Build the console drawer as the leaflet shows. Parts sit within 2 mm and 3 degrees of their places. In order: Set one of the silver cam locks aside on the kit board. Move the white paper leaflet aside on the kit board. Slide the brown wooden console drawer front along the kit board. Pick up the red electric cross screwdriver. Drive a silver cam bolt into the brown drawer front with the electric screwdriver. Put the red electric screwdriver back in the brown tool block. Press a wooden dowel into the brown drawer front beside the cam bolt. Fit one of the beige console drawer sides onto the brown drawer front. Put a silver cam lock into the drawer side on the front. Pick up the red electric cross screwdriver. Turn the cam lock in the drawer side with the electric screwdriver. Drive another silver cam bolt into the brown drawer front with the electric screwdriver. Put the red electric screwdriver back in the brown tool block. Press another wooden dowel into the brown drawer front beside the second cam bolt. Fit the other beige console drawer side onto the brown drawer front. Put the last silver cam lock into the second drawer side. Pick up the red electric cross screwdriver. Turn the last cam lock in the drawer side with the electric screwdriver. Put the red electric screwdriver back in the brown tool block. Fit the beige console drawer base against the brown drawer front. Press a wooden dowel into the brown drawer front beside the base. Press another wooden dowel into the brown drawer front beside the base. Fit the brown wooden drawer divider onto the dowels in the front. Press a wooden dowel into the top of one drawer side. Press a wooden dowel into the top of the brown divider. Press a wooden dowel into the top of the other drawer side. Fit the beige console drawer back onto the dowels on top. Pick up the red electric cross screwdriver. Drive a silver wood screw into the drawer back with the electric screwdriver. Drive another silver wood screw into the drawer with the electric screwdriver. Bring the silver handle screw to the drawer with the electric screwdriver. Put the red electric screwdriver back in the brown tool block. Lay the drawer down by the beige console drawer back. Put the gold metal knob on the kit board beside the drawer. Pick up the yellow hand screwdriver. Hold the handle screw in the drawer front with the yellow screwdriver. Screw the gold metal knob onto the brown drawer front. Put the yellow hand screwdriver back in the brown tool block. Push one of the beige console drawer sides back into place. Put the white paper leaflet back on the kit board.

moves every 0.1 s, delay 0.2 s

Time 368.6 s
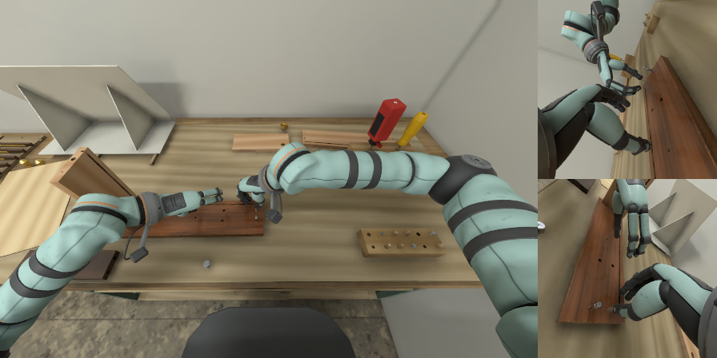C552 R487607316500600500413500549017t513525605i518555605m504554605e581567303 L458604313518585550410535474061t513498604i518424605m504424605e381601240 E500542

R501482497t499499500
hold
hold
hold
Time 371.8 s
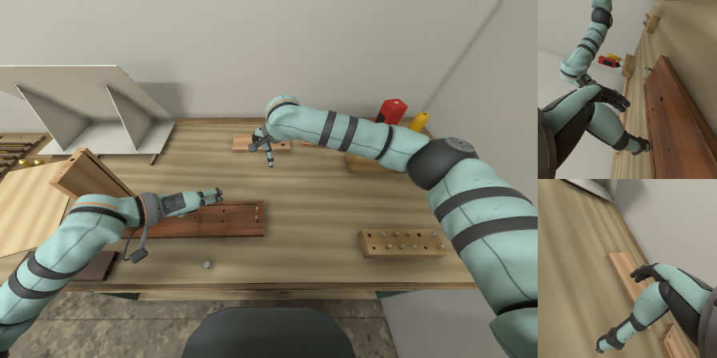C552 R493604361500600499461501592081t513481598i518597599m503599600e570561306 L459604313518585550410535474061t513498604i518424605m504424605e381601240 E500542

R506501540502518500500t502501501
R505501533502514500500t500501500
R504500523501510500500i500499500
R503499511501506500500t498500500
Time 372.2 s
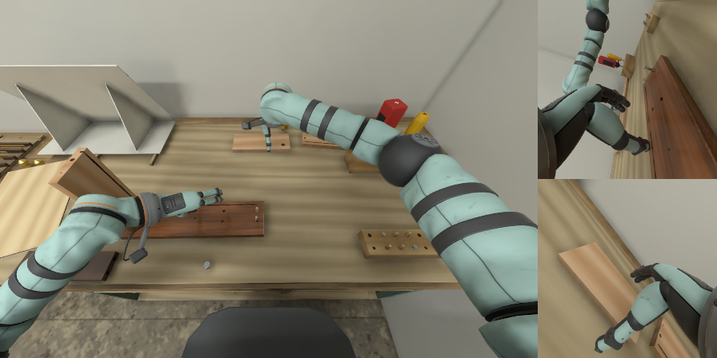C552 R496605380500600499488501599081t514481599i518598600m503598600e556560308 L459604313518585550410535474061t513498604i518424605m504424605e381601240 E500542

hold
hold
R501499498
hold
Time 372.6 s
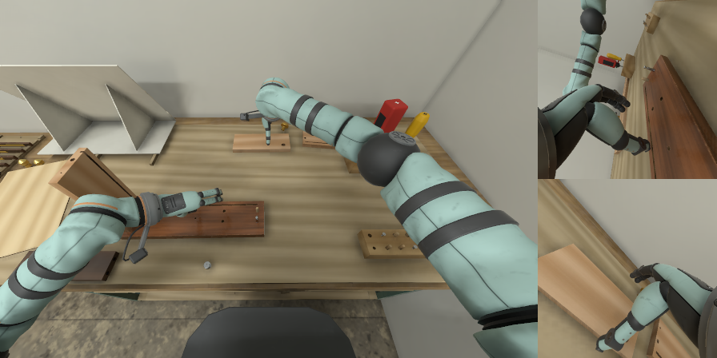C552 R497606386500600500498500600081t513481599i518597600m503598600e548559307 L459604313518585550410535474061t513498604i518424605m504424605e381601240 E500542

hold
hold
R501498498
hold
R501498498
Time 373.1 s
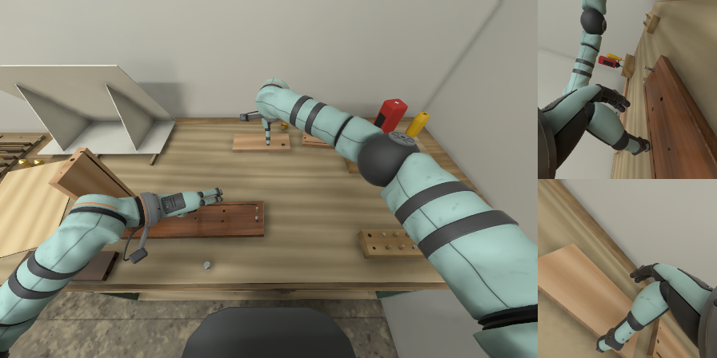C552 R497606386500600500498500600081t512481599i518597600m503598600e548559307 L459604313518585550410535474061t513498604i518424605m504424605e381601240 E500542

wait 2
R502509497
R502521496
R502522497
R502518498
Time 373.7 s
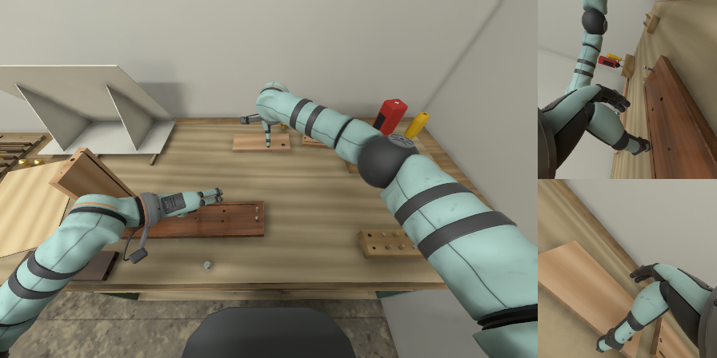C552 R497611386500600500498500600081t512481599i518597600m503598600e549562307 L459604313518585550410535474061t513498604i518424605m504424605e381601240 E500542

R501510498
hold
hold
hold
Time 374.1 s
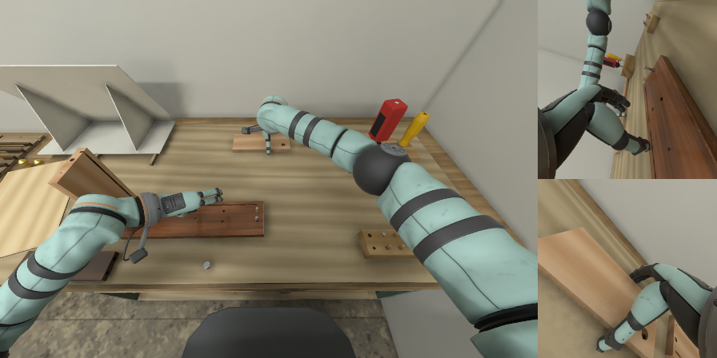C552 R497616385500600500498500600081t512481599i518597600m503598600e548565306 L459604313518585550410535474061t513498604i518424605m504424605e381601240 E500542

hold
hold
R502498499
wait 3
Rt500505503i500495503m500495503
Rt500511505i500490505m500490505
Rt500511505i500488505m500489504
Rt500512503i500488503m500489502
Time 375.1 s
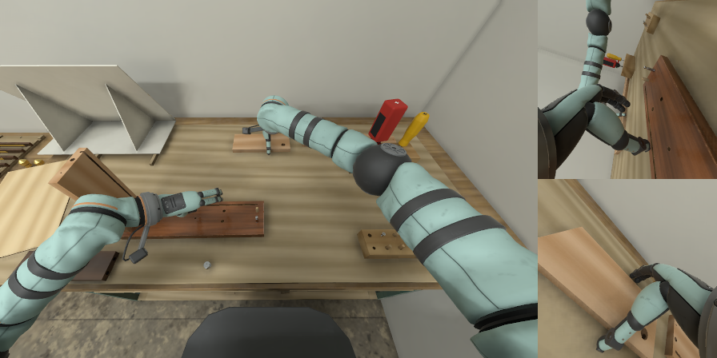C552 R497616385500600500498500600081t512482599i518596600m503597601e548565306 L459604313518585550410535474061t513498604i518424605m504424605e381601240 E500542

Rt500510502i500501500m500490501
Rt501499500i500496501m500499501
Rt501509503i499489503m500496501
Rt501521503i499480503m500492501
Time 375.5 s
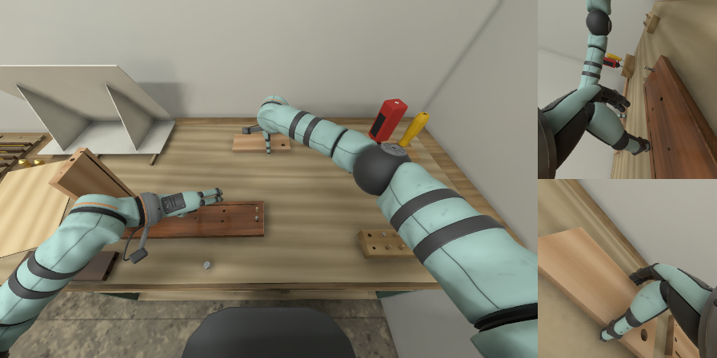C552 R497616385500600500498500600081t512491603i518587604m503586605e548565306 L459604313518585550410535474061t513498604i518424605m504424605e381601240 E500542

Rt500532503i499478502m500489500
hold
hold
hold
R502497497500498500500i500479502
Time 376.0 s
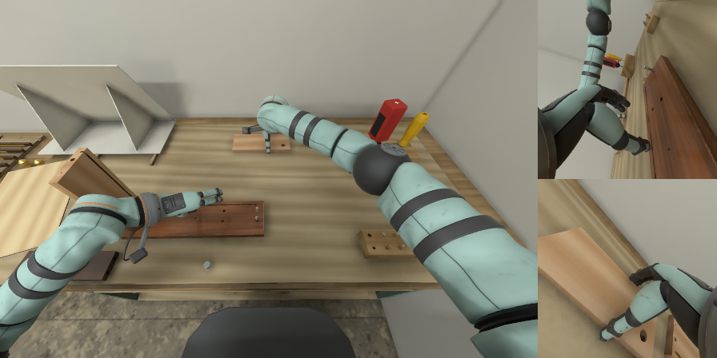C552 R497616385500600500498500600081t512491604i518584605m503585605e548565306 L459604313518585550410535474061t513498604i518424605m504424605e381601240 E500542

R504497494500495500500
R507497491500491501500
R509497488500487501500
R510497487500486500500e527500499
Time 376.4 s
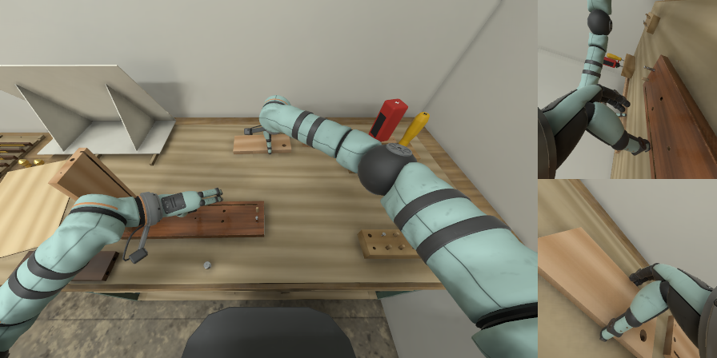C552 R498616384500600500493500600081t512491604i518584605m503585605e550565306 L459604313518585550410535474061t513498604i518424605m504424605e381601239 E500542

R510497487500486500500
R509498486500485500500
R509498487500485500500
R509497487500485501500
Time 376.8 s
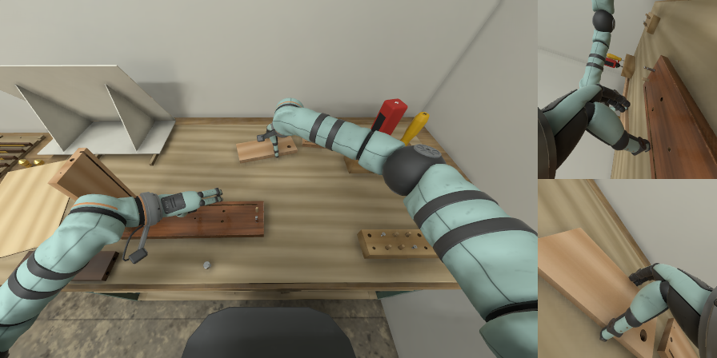C552 R502616379500600500472500596081t512491604i518584605m503585605e562566306 L459604313518585550410535474061t513498604i518424605m504424605e381601239 E500542

R509498487500486501500
R509498487500486500500
R509498486499485500500
R509497486499485500500
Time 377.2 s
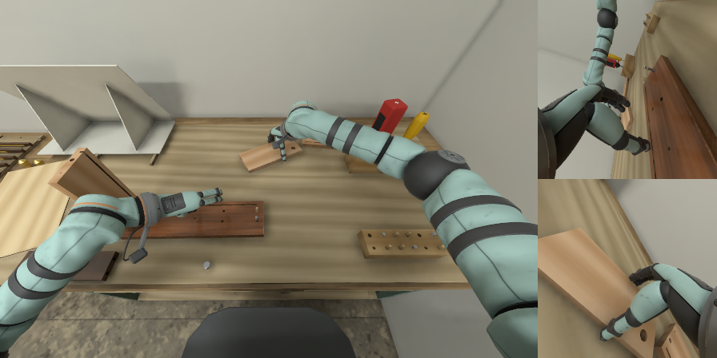C552 R505616374500600501451499587081t512491604i518584605m503585605e572567305 L459604313518585550410535474061t513498604i518424605m504424605e381601239 E500542

R509498487500486500500
R509498487500486500500
R510498486500485500500
R510498487499485501500
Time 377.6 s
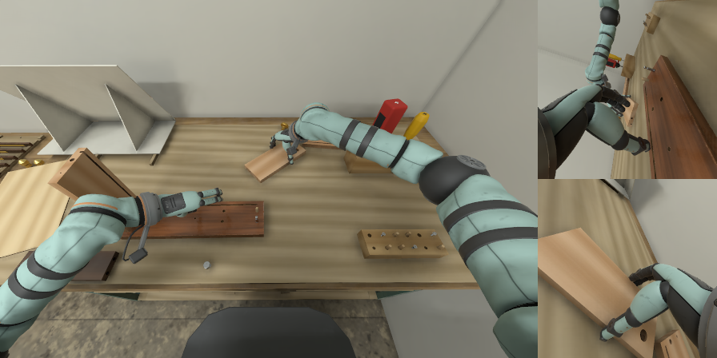C552 R509616368500600501433500574081t512491604i518584605m503585605e579568302 L459604313518585550410535474061t513498604i518424605m504424605e381601239 E500542

R511498487499485501500
R513499487500486500500
R513498487500486500500
R515498487500485500500
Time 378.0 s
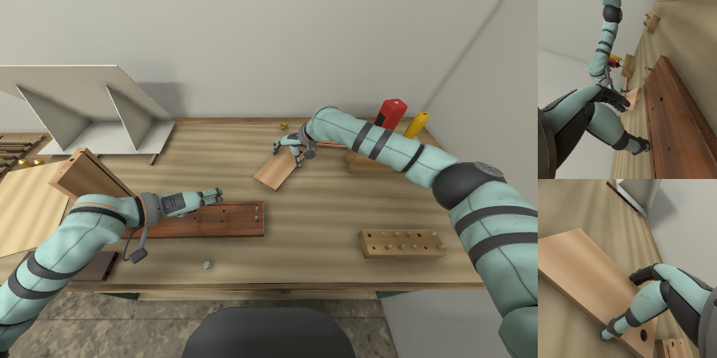C552 R514616363500600500418500557081t512491604i518584605m503585605e585569300 L459604313518585550410535474061t513498604i518424605m504424605e381601239 E500542

R515498488500485500500
R517498488500486500500
R517498488499486500500
R516498488499486500500
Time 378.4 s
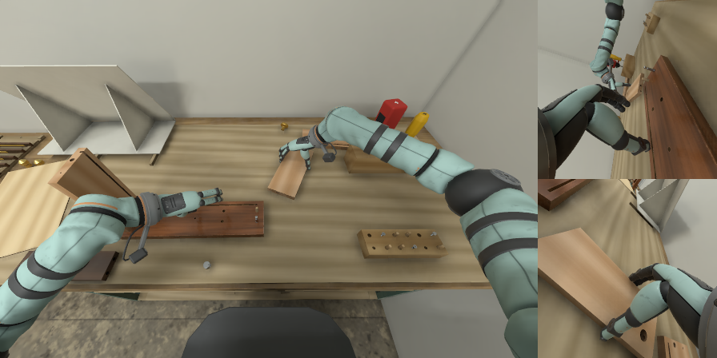C552 R521616357500600501406499535081t512491604i518584605m503585605e592571296 L459604313518585550410535474061t513498604i518424605m504424605e381601240 E500542

R514498489500487500500
R511498492500490500500
R507498495500494500500
R503498497
